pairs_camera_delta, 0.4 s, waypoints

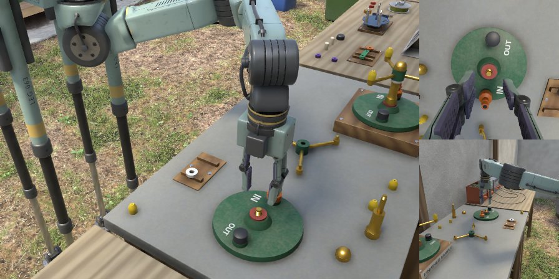R 94 85 748, 1 81 58, -88 -28 39, 43. Base. Camera 612, 0 -81 -58

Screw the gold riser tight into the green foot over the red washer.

position x=+0 y=+0 z=+0 rotation rx=+0.1 ry=+0.0 rz=+0.0 | base forward=+2 left=+3 turn_left=+0.0
